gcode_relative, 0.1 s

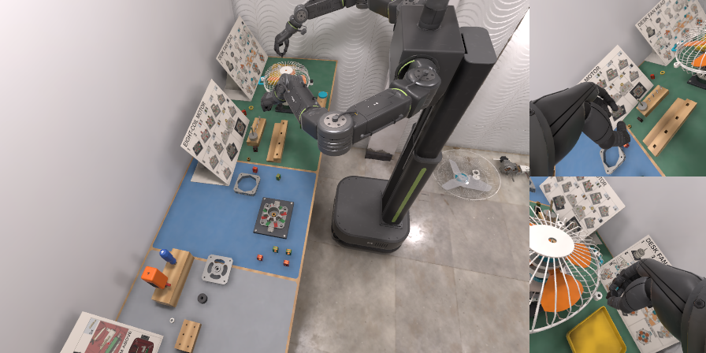R 606 -366 234, 4 3 -100, 90 44 4, 7, tips 12 28 105, 20 49 105, 4 48 105, -8 36 47, -18 35 43. L 544 126 310, -3 -14 -99, -97 25 0, 12, tips 14 -22 90, 15 -56 92, 5 -37 62, -8 -34 55, -18 -34 49. Base. Camera 303 985 1127, 20 -54 -82, -97 -22 -9

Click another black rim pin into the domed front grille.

T1 G91 G1 X1.8 Y0.9 Z-8.3 A0.0 B0.0 C0.0 S0.0
T2 G91 G1 X0.0 Y0.0 Z0.0 A0.0 B0.0 C0.0 S11.4
